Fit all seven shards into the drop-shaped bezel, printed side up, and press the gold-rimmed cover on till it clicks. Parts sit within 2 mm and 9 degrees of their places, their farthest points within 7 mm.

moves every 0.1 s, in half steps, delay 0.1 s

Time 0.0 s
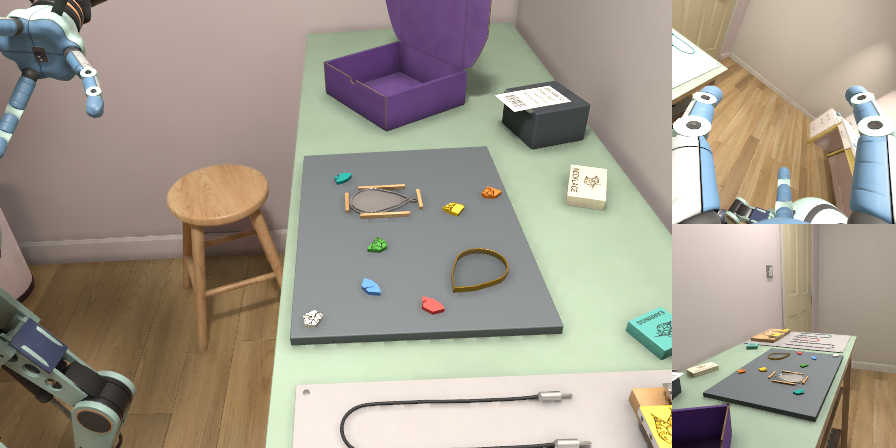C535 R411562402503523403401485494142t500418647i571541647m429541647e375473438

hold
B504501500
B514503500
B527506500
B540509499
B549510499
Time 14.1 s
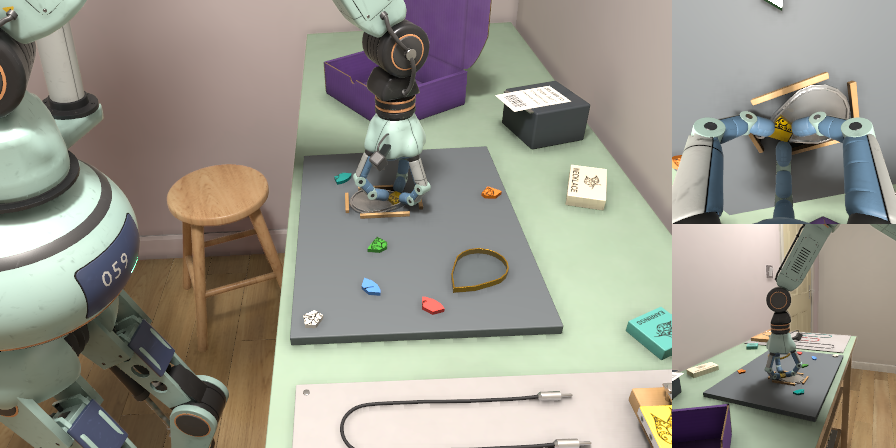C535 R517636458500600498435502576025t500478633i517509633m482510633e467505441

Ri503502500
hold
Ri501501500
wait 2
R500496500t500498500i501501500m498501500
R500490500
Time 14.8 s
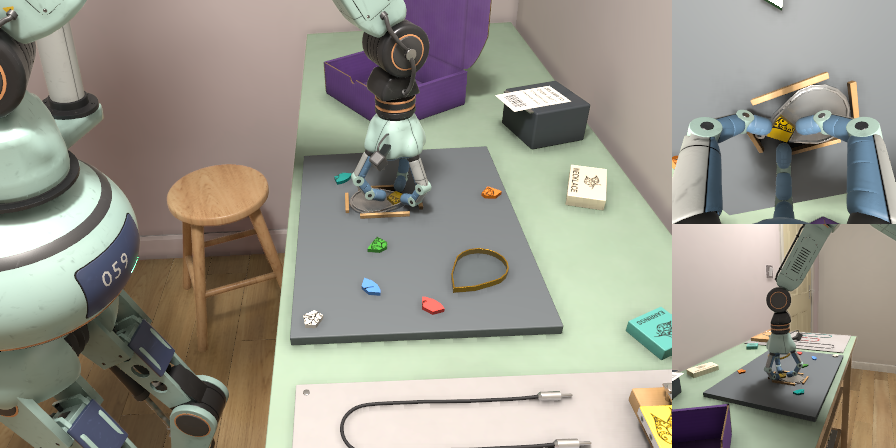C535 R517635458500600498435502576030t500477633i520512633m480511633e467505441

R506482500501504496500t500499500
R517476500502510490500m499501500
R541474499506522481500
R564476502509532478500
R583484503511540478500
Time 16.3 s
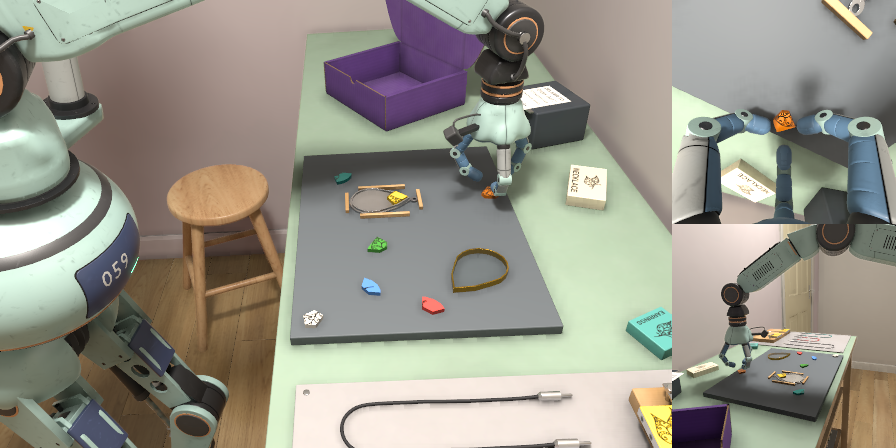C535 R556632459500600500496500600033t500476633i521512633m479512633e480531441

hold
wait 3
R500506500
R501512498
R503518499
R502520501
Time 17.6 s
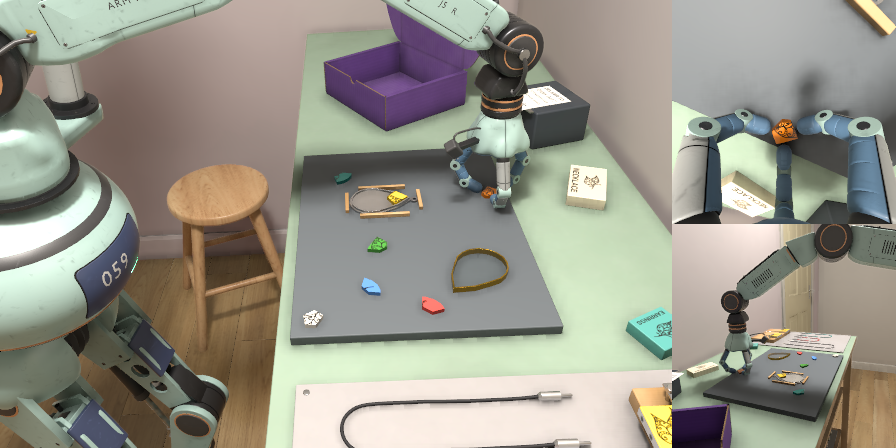C535 R556637459500600500496500600033t500476633i521512632m479512633e481535441

Ri501500500
hold
hold
R498498499t500505500i496498500m504498500
R498492499
R500492500m504497500
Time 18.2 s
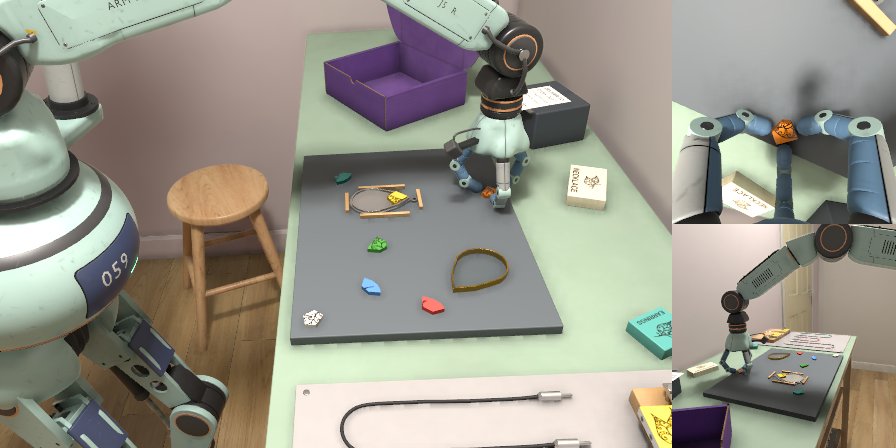C535 R556637459500600499496501600027t500479632i519511632m481511632e481535441

Rt500503500i496498500m504497500
Rt500503500i496498500m504498500
Rt500503500m504498500
Rt500499500i499499500m502499500
Rt500501499i498498498m503498498
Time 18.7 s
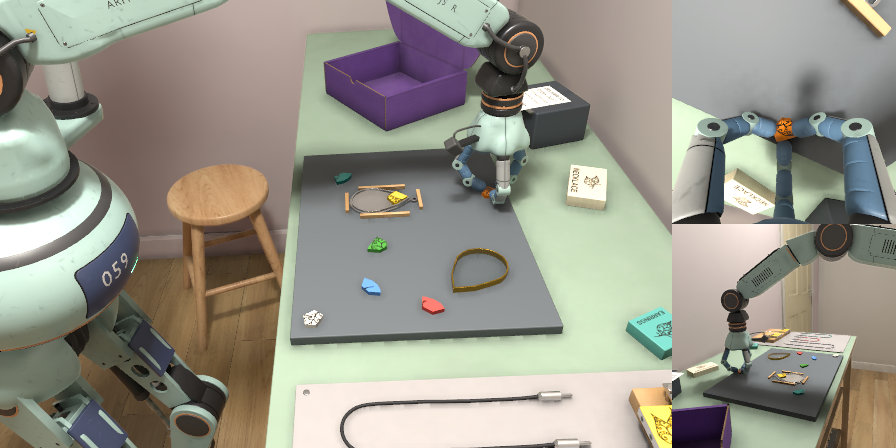C535 R556636459500600500496500600020t500482633i516509633m485509633e481534441

Rt500503497i495497496m505497496
Rt500503498i496498497m504497497
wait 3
Ri495498497
Rt500504498
hold
Rm504496497
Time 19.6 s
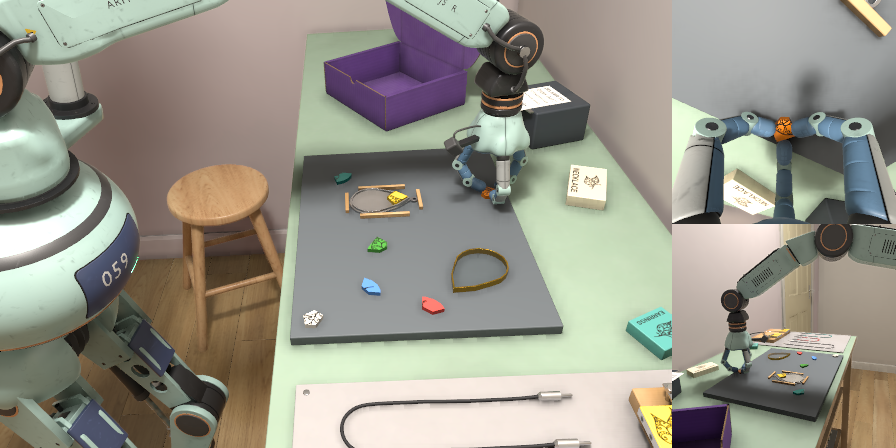C535 R556636459500600499496501600020t500481633i515509632m485509633e481534441

Ri495497497
hold
R500498500
R500494500
R500488500
R498482499501502498500
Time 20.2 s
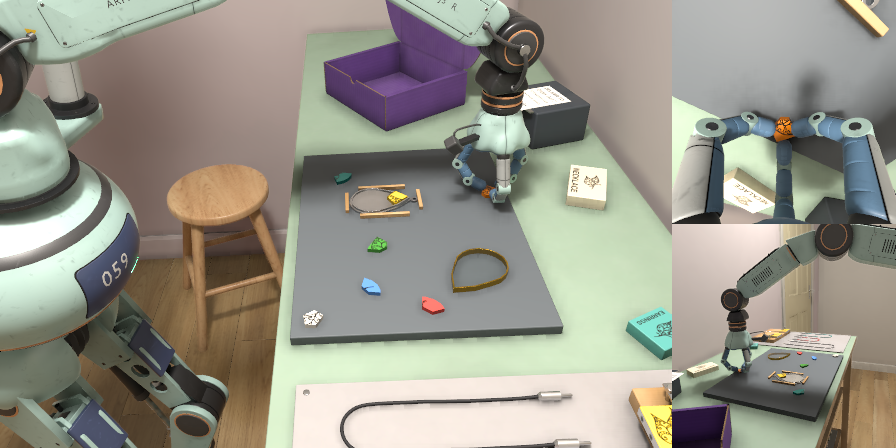C535 R556635459500600499496501600020t500481633i515509632m485509633e481533441

R492478499501510496500
R484476498503520493500
R471478497507538488500
R457480494511556483500
R443486492516572481500
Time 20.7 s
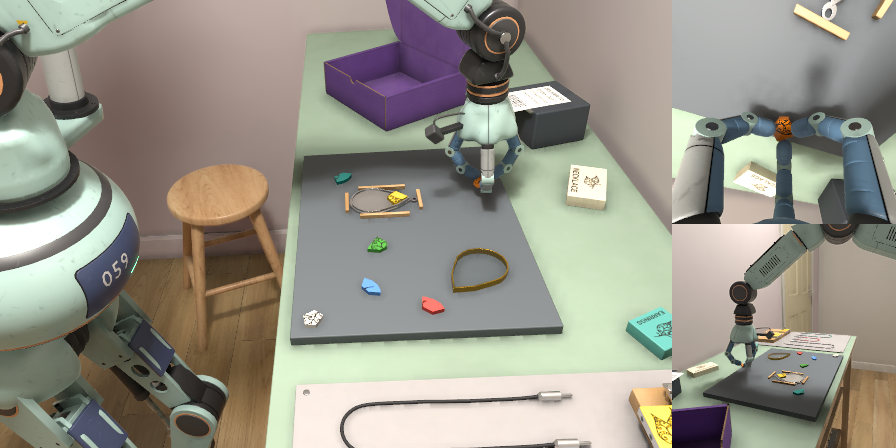C535 R550629458510599503525494597020t500481633i515509632m485509633e475517439

R435494491520584482500
R429498489525588486500
R426500490530592490500
R426500490531592497500t500504497m503495496
R428500491532590506500
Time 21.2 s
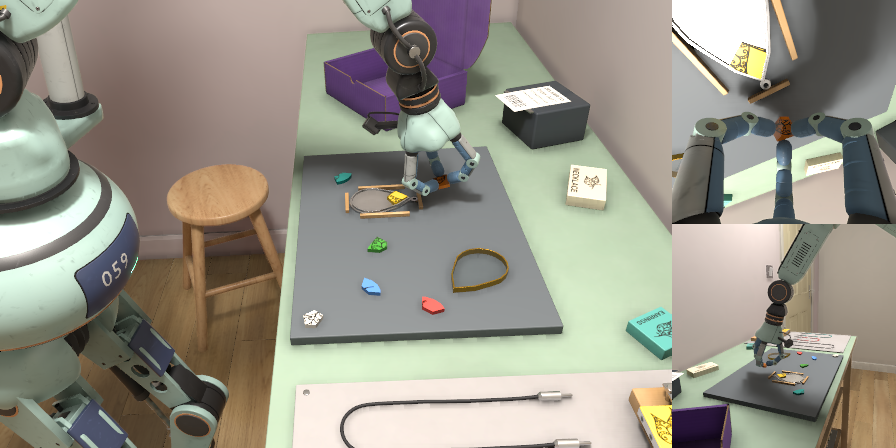C535 R531628456528595510585470543020t500481633i515509632m485508632e464499436

R433500490528586516500
R439502491523580522500
R447504494517572528500
R457508496511560532500
R469512496504544532500
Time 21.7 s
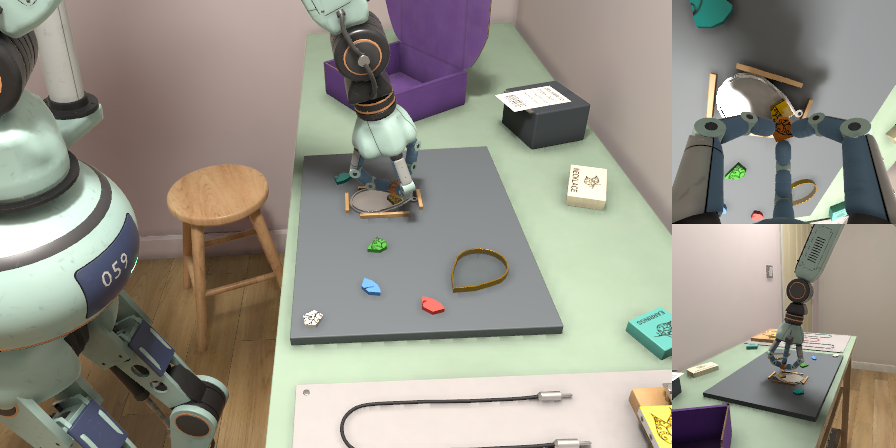C535 R515629454516598511595488470020t500480633i515508632m485508632e461495434

R480516496499530530500
R487516499497516525500t500505497i497497498m503496498
R496514500497506518500
R500508500497502512500
R500504500
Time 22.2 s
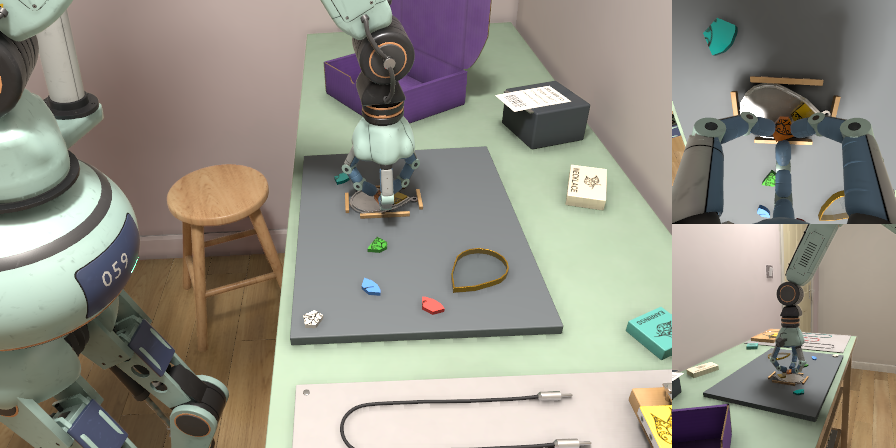C535 R511633453498600508589506456020t500480633i515508632m485508632e465500435

hold
hold
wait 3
R501502498504500501500
R503504499506500502500
R503506499
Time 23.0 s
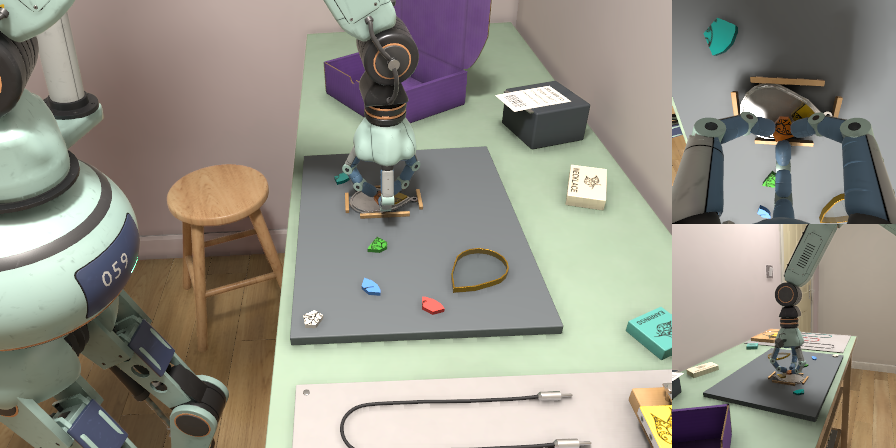C535 R512633453497599509589507456020t500480633i515508632m485508632e466501435

R500508500
R500508500
R500506500
R501502498
R503500499
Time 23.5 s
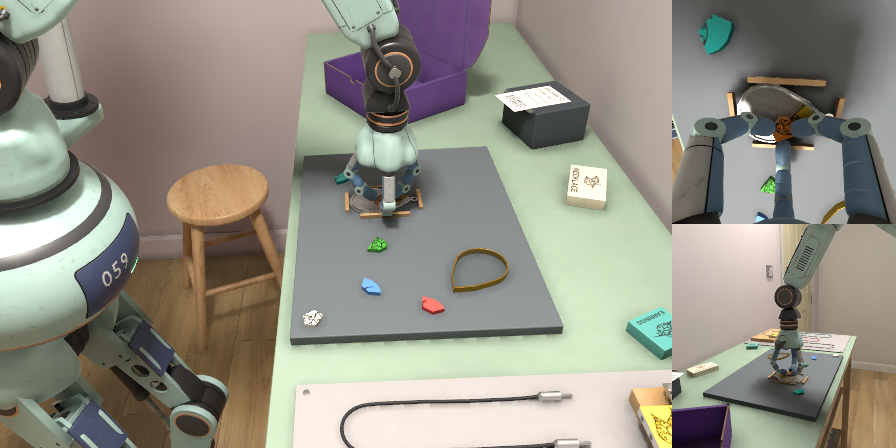C535 R512635453496599510589508456020t500480633i515508632m485508632e467502435

R503500499
R503500499
hold
Rt500505496m502496499
hold
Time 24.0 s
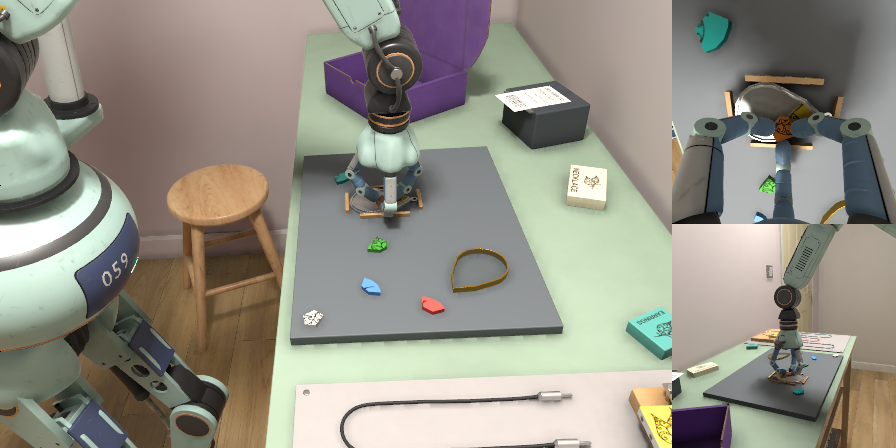C535 R512635453496599510589508456020t500480633i515508632m485508632e467502434

hold
Rt500502499i499498499m502498499
Rt500500501i499500500m501500499
Rt500497501i502501500m498501499
Rt500496500i503502499m497502499
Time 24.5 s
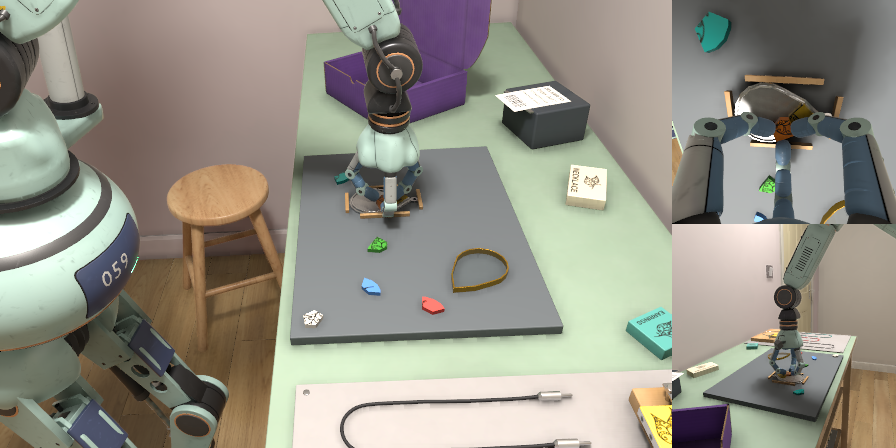C535 R512635453496599510589508456020t500480633i515508632m485508633e467502434

Rt500497500i503502500m496502500
Rt500499500m498502501
hold
Rt500501500
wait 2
R500496500t500499500i502502501m498501500
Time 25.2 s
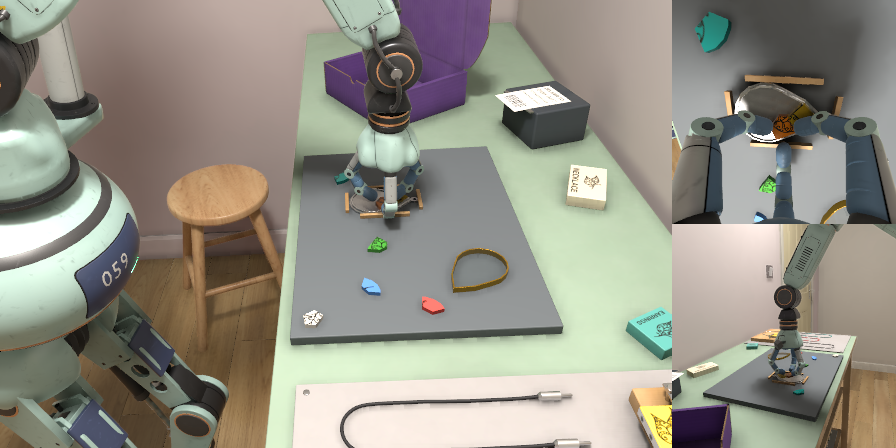C535 R512635453496599510589508456027t500478633i518510632m481510633e467502434

R501492498
R497484490500500496500i502501500
R494478476499500491500t500499500
R488476448499502487500
R483478418497502481500
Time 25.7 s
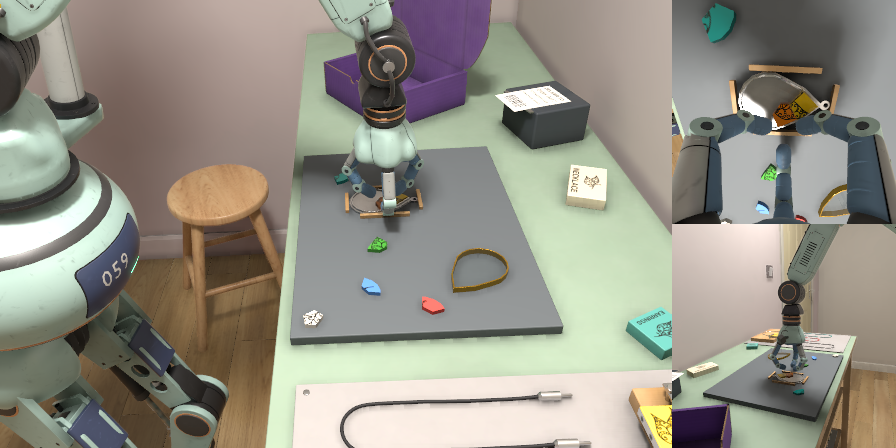C535 R511630447503599510589502455031t500477633i520511632m480511633e463497431

R480484395493502480500
R479492386491502484500
R478500382488502491500
R480506389488502502500
R485510403492500510500
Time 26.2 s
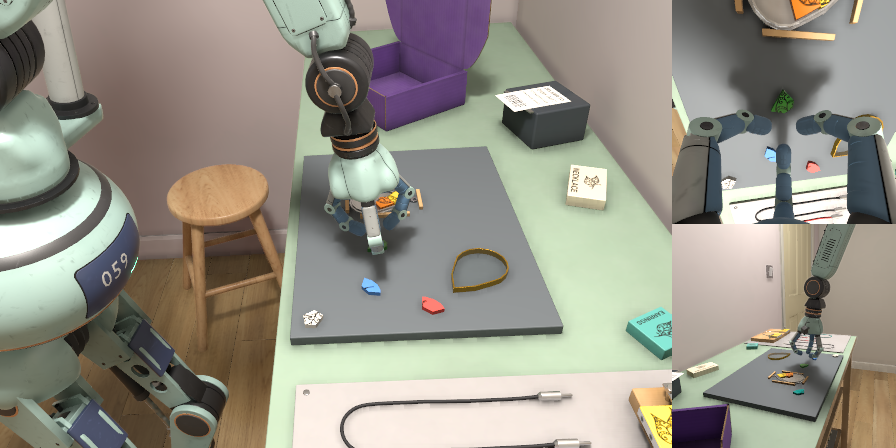C535 R506629417514599502588489454031t500477633i520511632m480511633e457491417

R488514422494500515500
R493514452495500517500
R498510478498500516500
R500506494500500511500
R500502500500500504500
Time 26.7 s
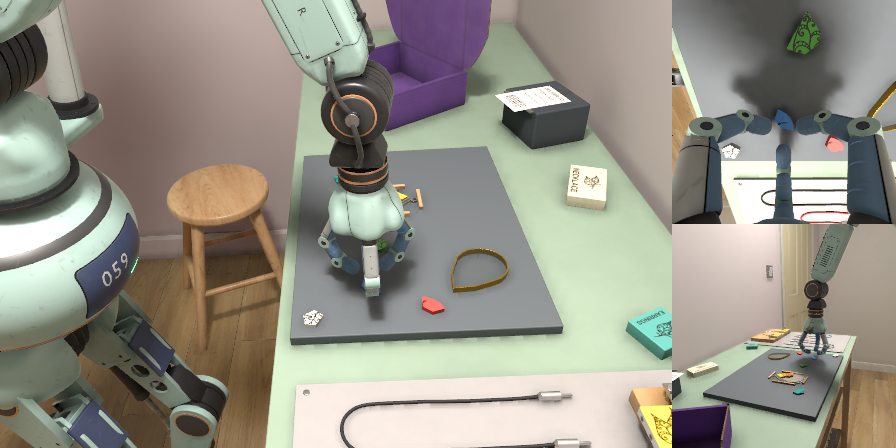C535 R504632405501600500589499455031t500477633i520511632m480511633e460495411

R500502500
hold
hold
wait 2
R499504502
R499510502500498500500
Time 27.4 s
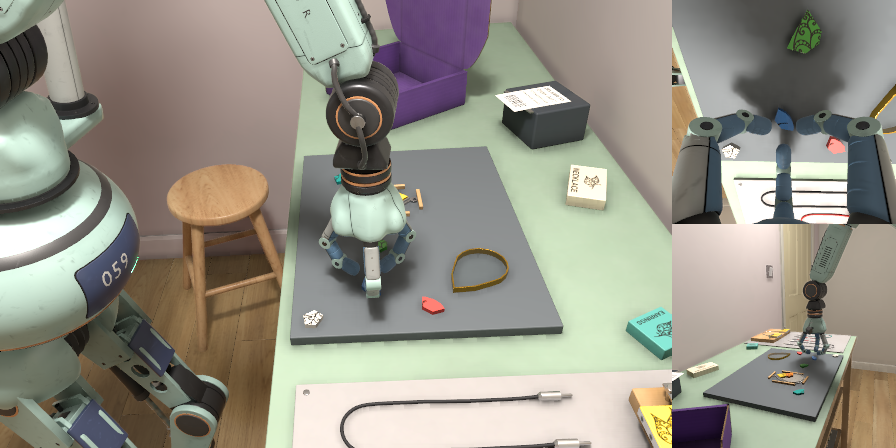C535 R504632405500600500589500455031t500477633i520511632m480511633e461495411

R497518501
R497520501500498500500
R499518502
R500516500
R500512500
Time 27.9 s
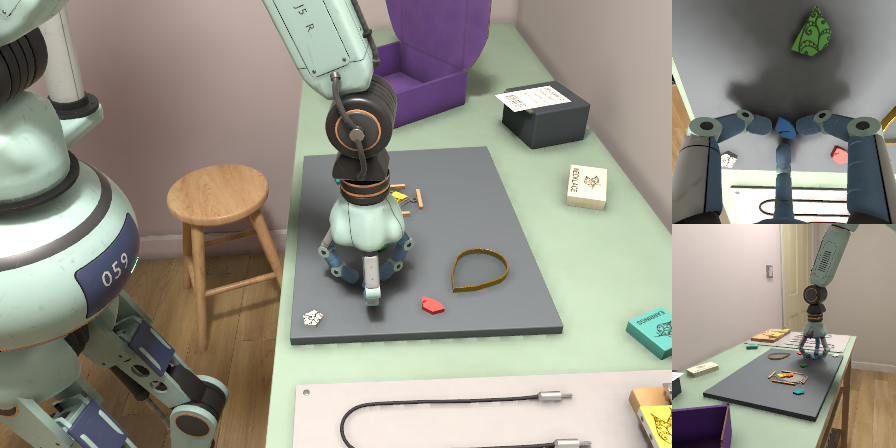C535 R504637405500600500590500456031t500477633i520511632m480511633e463498411

R500508500
R500504500
Rm500501500
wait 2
R500496500t500505500i496498500m504498500
R500492500
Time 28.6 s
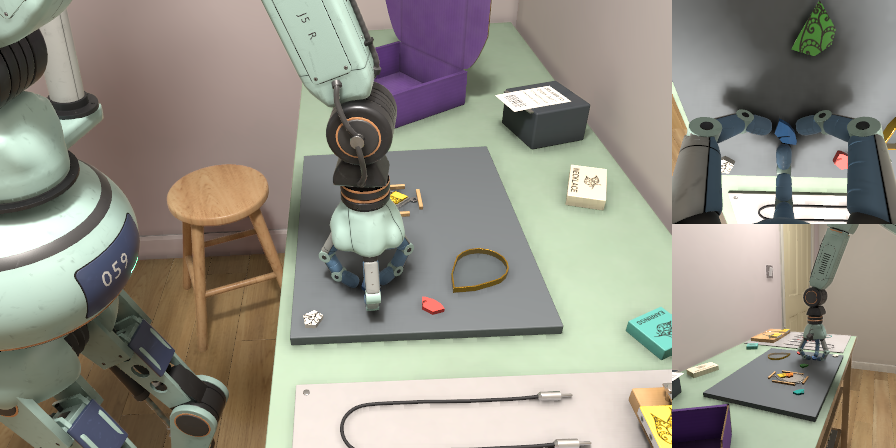C535 R504638405500600500590500456030t500477632i520511632m480512632e464499411

R500494500i496498500m504498500
Rt500503500i496498500m504498500
Rt500503500i496498500m504498500
Rt500503500i496498500m504497500
Rt500504500i496498500m504497500
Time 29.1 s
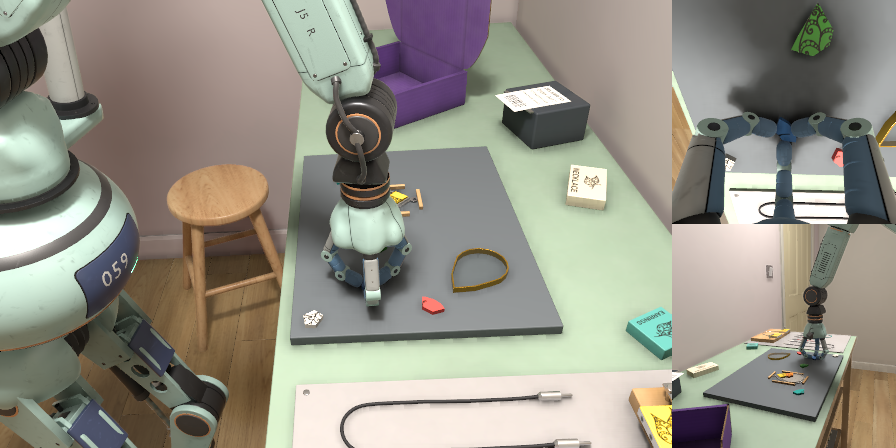C535 R504637405500600500590500456017t500483633i514508633m486508633e463498411

Rt500500499i498499499m502499499
R500500500t500502497i496497496m505498496
Rt500503497i494496495m506497495
Ri494497496
hold
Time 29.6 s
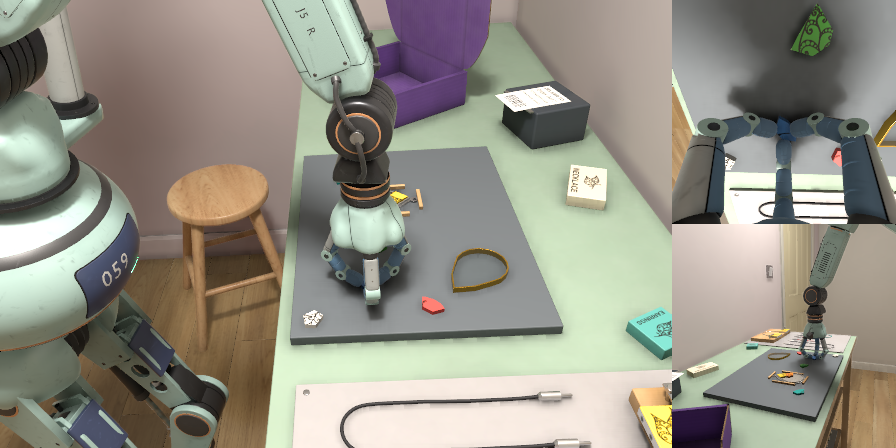C535 R504637405500600500590500456017t500483632i514508633m486508633e463498411

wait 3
R500498500
R500494500
R500488500
R500482500500498500500
R500478504500494500500
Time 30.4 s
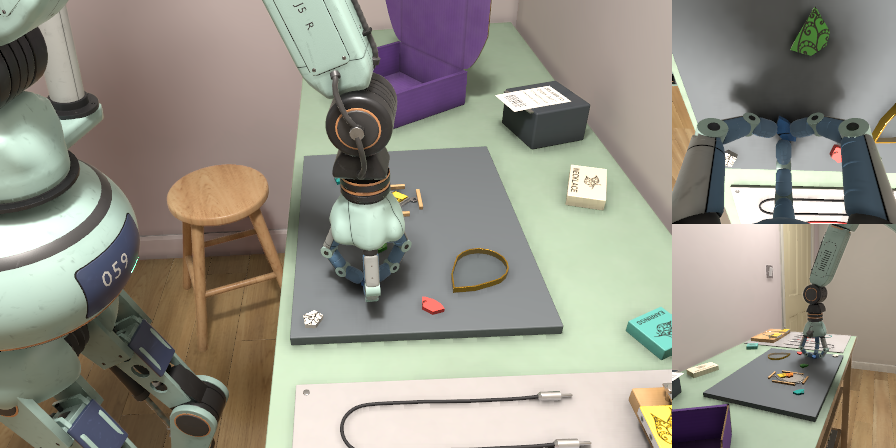C535 R504634405500600500590500457017t500483632i514508633m486508633e462496411

R501476509499488497500
R500478517500476496500
R499484525498462495500
R499490534497448492500
R499494545496434490500
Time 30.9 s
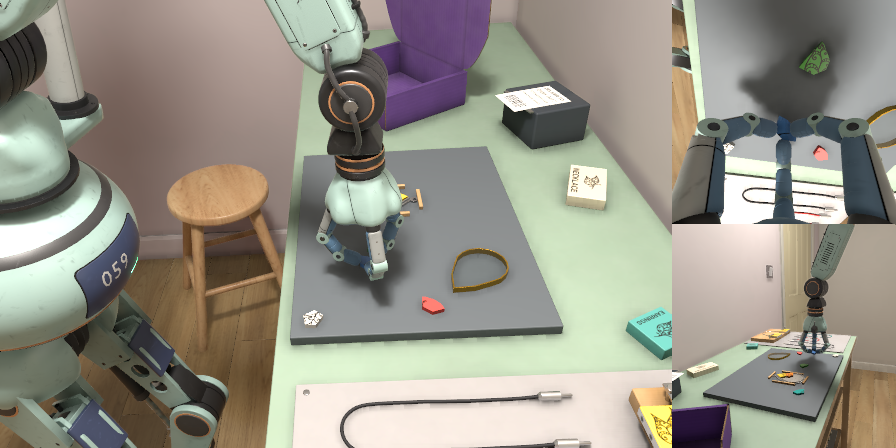C535 R504629411505600499599495484017t500483632i514508633m486508633e458492415

R498498553494422489500
R499500558493416491500
R498500559492412493500
R497500561490410492500
R498500564490410494500
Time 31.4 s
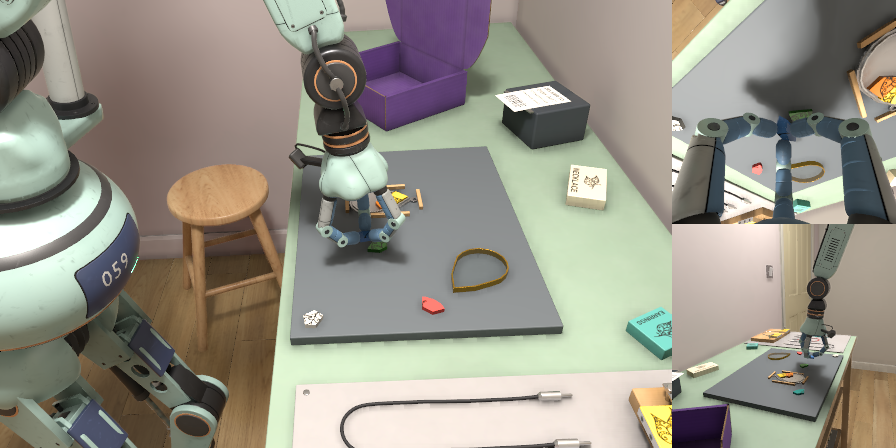C535 R503629426514599500579489561017t500483632i514508633m486508633e456490423

R498500564489408496500
R497500561488410497500
R499500562489410500500
R500500560490414503500
R499502556490420504500
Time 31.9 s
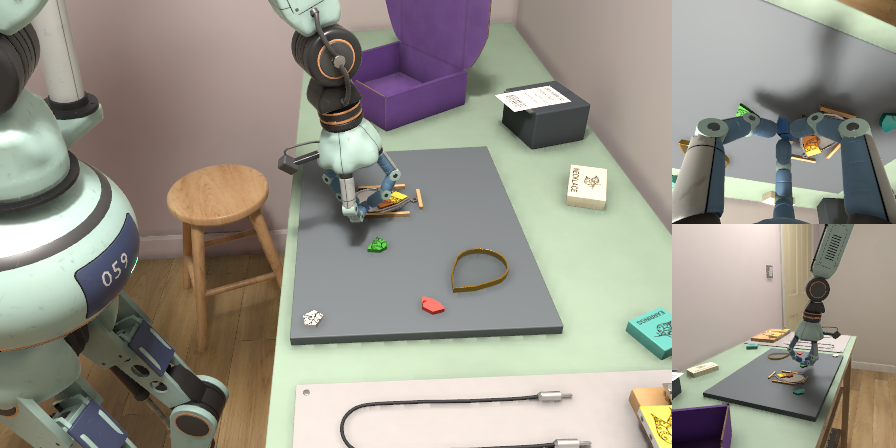C535 R503629444515599502505497600017t500483632i514508633m486508633e456490432

R500502549491426505500
R500500543493436508500
R501502535494448509500
R500508528496458509500
R499514519496470509500
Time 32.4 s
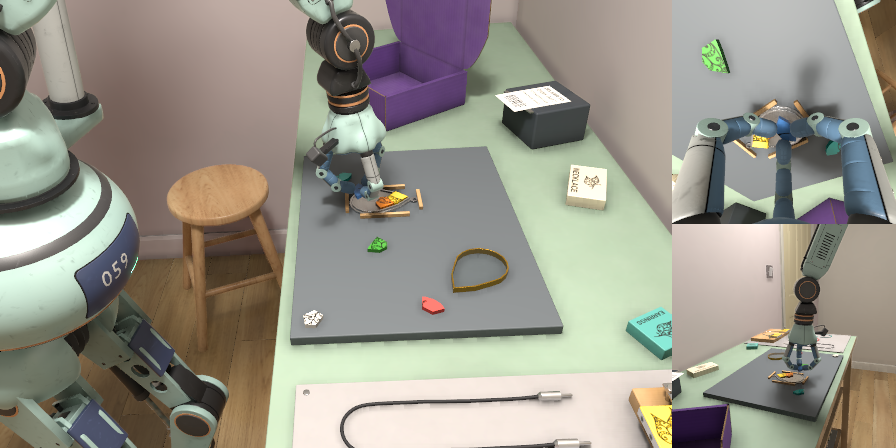C535 R503630455506600502450502587017t500483632i514508633m486508633e458493438

R501516513496482509500
R501516507499490508500
R501512503500494506500
R500508500
hold
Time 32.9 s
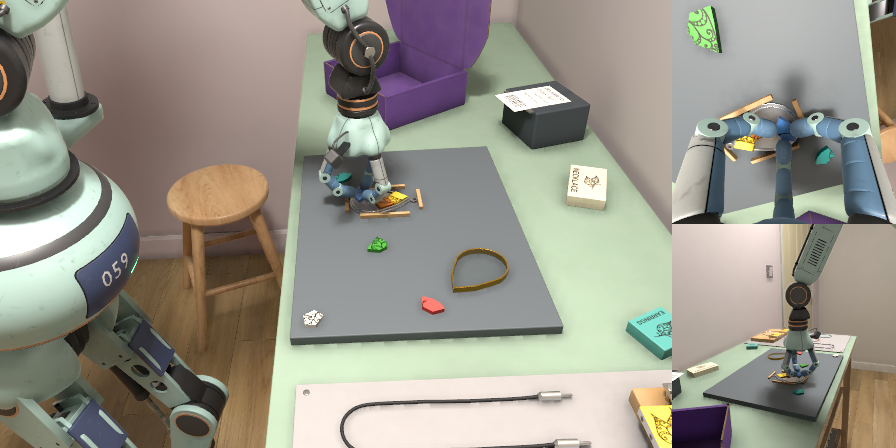C535 R503633456499600500441499581017t500483632i514508633m486508633e462497440

Rt500503499m507498496
hold
hold
hold
hold
R500502500
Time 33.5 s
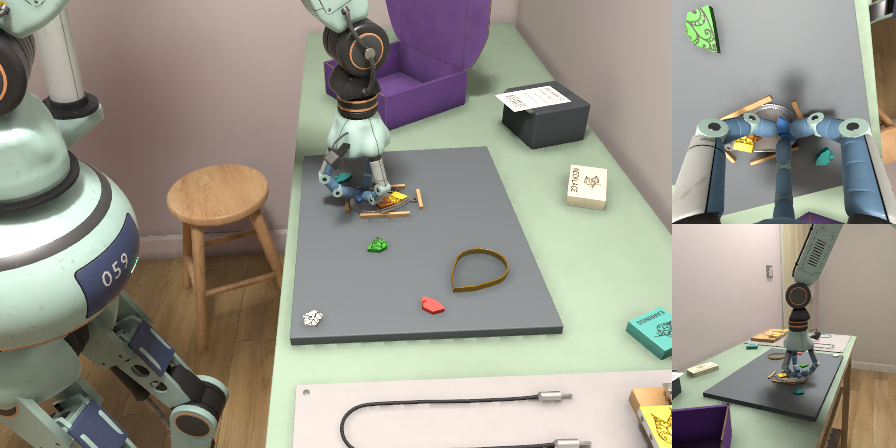C535 R503633456499600500442500581017t500483633i514508633m486508633e462497440

R502504501499500502500
R502508501
R500510500
R500508500
R500506500
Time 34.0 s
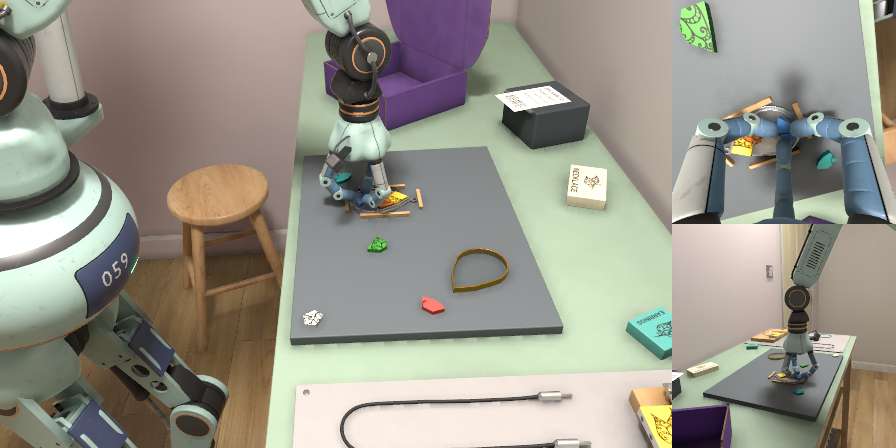C535 R503635456499600500442499581017t500483633i514508633m486508633e463498440

R498504499
R496502499
R496500499
R496500499
hold
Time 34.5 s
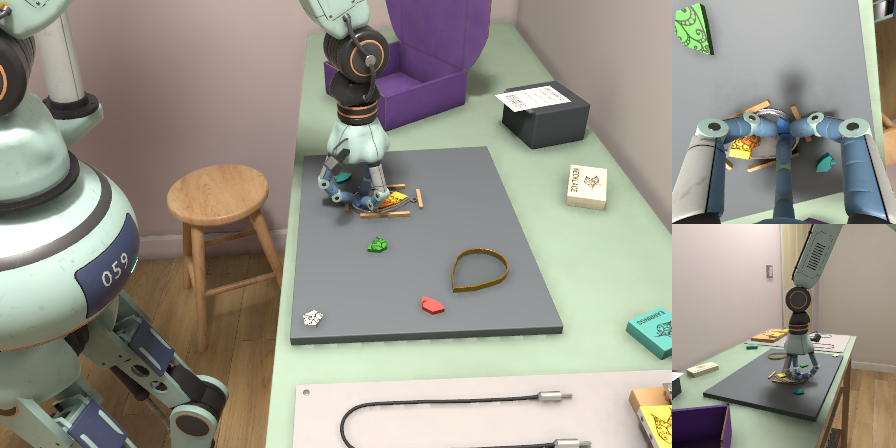C535 R502636456499600500442499581017t500483633i514508633m486508633e463498440

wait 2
Rt500502499i497498498m503499498
Rt500499500i499500500m501500500
Rt500498500i502501500m498501500
Rt500496500i503502500m497502500
Rt500497500m496502500
